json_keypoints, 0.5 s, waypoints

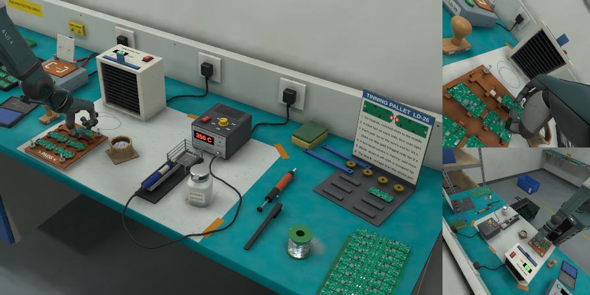R 507 214 39, 6 -9 -99, 84 54 0, 9, tips 17 30 106, 18 63 108, 6 44 68. Base. Camera 359 -1082 917, 32 74 -60, 92 -39 0
{"arm": {"points": [499.8, 225.2, 157.8, 495.2, 206.7, 38.5, 519.2, 222.2, 38.6], "thumb": [17.1, 30.0, 106.3], "index": [17.7, 63.1, 107.9], "middle": [6.3, 44.1, 67.9]}, "base": [0.0, 0.0, 0.000]}

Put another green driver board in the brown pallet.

{"arm": {"points": [503.2, 224.4, 136.2, 498.3, 212.0, 16.3, 520.5, 224.9, 16.8], "thumb": [17.0, 31.3, 105.2], "index": [17.8, 59.7, 106.4], "middle": [6.4, 44.1, 67.4]}, "base": [0.1, 0.0, 0.000]}
